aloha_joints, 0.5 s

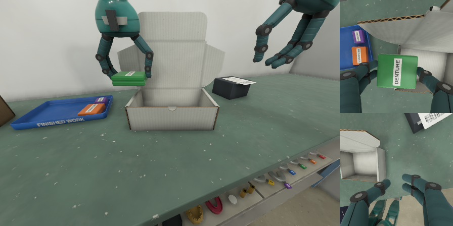R joints 108 76 -95 100 -65 66 -52, 497 -230 1042, 13 26 -96, 5 -97 -25, 24, tips 0 -21 146, 12 20 146, -12 20 147. L joints 118 49 -107 93 -77 63 -23, 532 114 1001, 22 2 -98, 7 -100 0, 79, tips 0 50 146, 12 -46 146, -12 -46 146. Torso joints 482. Base. Head 0 30. Camera 198 1 1062, 87 0 -50, 0 -100 0
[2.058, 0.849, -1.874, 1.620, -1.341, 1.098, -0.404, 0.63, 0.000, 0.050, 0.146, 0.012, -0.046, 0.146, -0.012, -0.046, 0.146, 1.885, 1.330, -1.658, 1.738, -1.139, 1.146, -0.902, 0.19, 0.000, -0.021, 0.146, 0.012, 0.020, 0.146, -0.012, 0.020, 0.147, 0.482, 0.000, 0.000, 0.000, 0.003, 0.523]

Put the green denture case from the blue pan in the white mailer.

[2.019, 0.610, -1.816, 1.415, -1.324, 1.117, -0.405, 0.51, 0.000, 0.026, 0.144, 0.012, -0.026, 0.145, -0.012, -0.026, 0.145, 1.886, 1.330, -1.658, 1.739, -1.140, 1.146, -0.900, 0.19, 0.000, -0.021, 0.146, 0.012, 0.021, 0.147, -0.012, 0.019, 0.147, 0.482, 0.000, 0.000, 0.000, 0.004, 0.523]
